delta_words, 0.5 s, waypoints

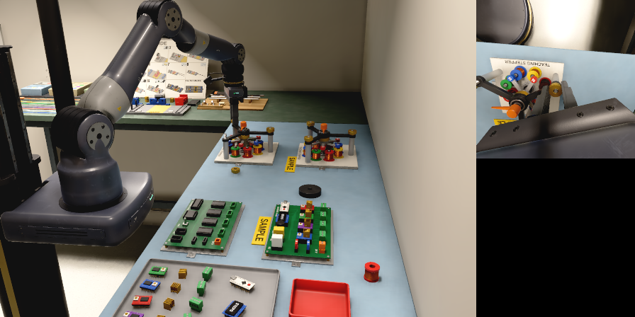R -26 447 1492, 0 100 0, -18 0 98, 25. Base. Camera 540, -1 37 93, 100 3 0

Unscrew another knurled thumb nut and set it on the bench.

R right 1 near 1 cw 7 tipright 1 open 15 B500500500
